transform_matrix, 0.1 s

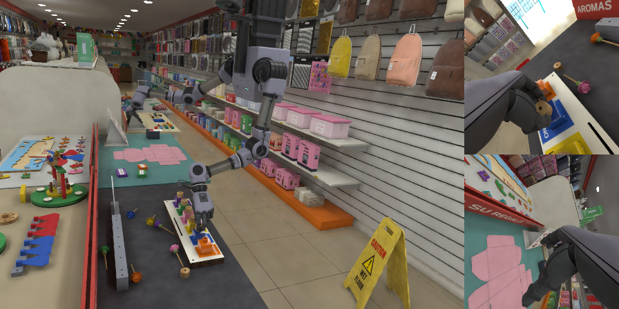R 542 -698 329, -35 -46 -82, 62 -77 16, 96, tips 15 -12 123, 26 105 124, 5 106 125, -16 106 122, -40 102 103. L 392 372 94, -1 -1 -100, -2 -100 1, 24, tips 15 -27 124, 22 -66 125, 5 -67 125, -11 -40 63, -27 -38 56. Base. Camera 735 1451 745, -38 -88 -28, -92 37 8
right matrix: 0.701 0.620 -0.352 0.542 0.450 -0.768 -0.456 -0.698 -0.553 0.161 -0.817 0.329; gripper: 0.096; thumb: 0.015 -0.012 0.123; index: 0.026 0.105 0.124; middle: 0.005 0.106 0.125; ring: -0.016 0.106 0.122; little: -0.040 0.102 0.103
left matrix: 1.000 -0.016 -0.011 0.392 -0.016 -1.000 -0.007 0.372 -0.011 0.007 -1.000 0.094; gripper: 0.024; thumb: 0.015 -0.027 0.124; index: 0.022 -0.066 0.125; middle: 0.005 -0.067 0.125; ring: -0.011 -0.040 0.063; little: -0.027 -0.038 0.056
base: 0.000 0.000 0.000

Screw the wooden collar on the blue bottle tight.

right matrix: 0.701 0.620 -0.352 0.542 0.450 -0.768 -0.457 -0.698 -0.553 0.162 -0.817 0.329
left matrix: 0.869 -0.495 -0.003 0.391 -0.495 -0.869 -0.004 0.372 -0.001 0.005 -1.000 0.094; gripper: 0.010; thumb: 0.018 -0.055 0.114; index: 0.021 -0.051 0.120; middle: 0.005 -0.052 0.119; ring: -0.011 -0.040 0.060; little: -0.027 -0.038 0.055
